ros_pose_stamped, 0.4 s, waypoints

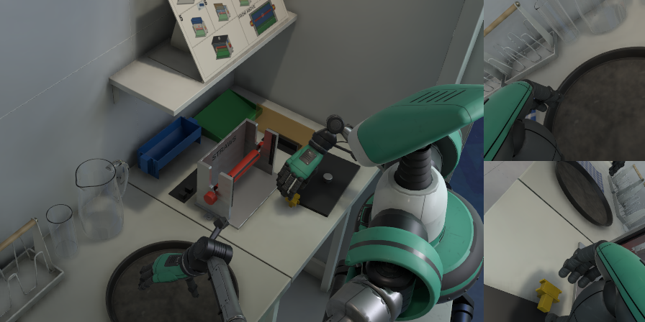R 324 -263 57, 16 3 -99, 39 92 9, 49, tips 14 15 124, 21 78 126, 4 79 125, -12 79 122, -28 81 110. L 502 205 120, 0 0 -100, -100 0 0, 96, tips 15 12 123, 21 -106 124, 4 -106 125, -13 -107 122, -28 -104 102. Base. Camera 130 990 1360, 20 -69 -69, -94 -33 6
right_pose: {position: {x: 0.3236, y: -0.2635, z: 0.0572}, orientation: {x: 0.201, y: 0.976, z: 0.032, w: 0.074}}
right_gripper: {position: 0.0486}
right_thumb: {thumb_x: 0.0144, thumb_y: 0.0150, thumb_z: 0.1243}
right_index: {index_x: 0.0209, index_y: 0.0784, index_z: 0.1256}
right_middle: {middle_x: 0.0037, middle_y: 0.0789, middle_z: 0.1253}
right_ring: {ring_x: -0.0125, ring_y: 0.0795, ring_z: 0.1217}
right_little: {little_x: -0.0279, little_y: 0.0808, little_z: 0.1096}
left_pose: {position: {x: 0.5017, y: 0.2054, z: 0.1196}, orientation: {x: 0.708, y: -0.707, z: 0.000, w: 0.000}}
left_gripper: {position: 0.0960}
left_thumb: {thumb_x: 0.0151, thumb_y: 0.0120, thumb_z: 0.1231}
left_index: {index_x: 0.0211, index_y: -0.1056, index_z: 0.1242}
left_middle: {middle_x: 0.0040, middle_y: -0.1062, middle_z: 0.1253}
left_ring: {ring_x: -0.0126, ring_y: -0.1069, ring_z: 0.1215}
left_little: {little_x: -0.0281, little_y: -0.1044, little_z: 0.1022}
base: {forward: 0.0000, left: 0.0000, turn_left: 0.000}

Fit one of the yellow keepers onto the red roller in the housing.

right_pose: {position: {x: 0.3255, y: -0.2613, z: 0.0284}, orientation: {x: 0.190, y: 0.979, z: 0.029, w: 0.072}}
right_gripper: {position: 0.0489}
right_thumb: {thumb_x: 0.0146, thumb_y: 0.0148, thumb_z: 0.1243}
right_index: {index_x: 0.0209, index_y: 0.0786, index_z: 0.1256}
right_middle: {middle_x: 0.0045, middle_y: 0.0792, middle_z: 0.1253}
right_ring: {ring_x: -0.0125, ring_y: 0.0796, ring_z: 0.1217}
right_little: {little_x: -0.0279, little_y: 0.0809, little_z: 0.1095}
left_pose: {position: {x: 0.5019, y: 0.2054, z: 0.1195}, orientation: {x: 0.708, y: -0.707, z: 0.000, w: 0.000}}
base: {forward: 0.0001, left: 0.0000, turn_left: 0.000}
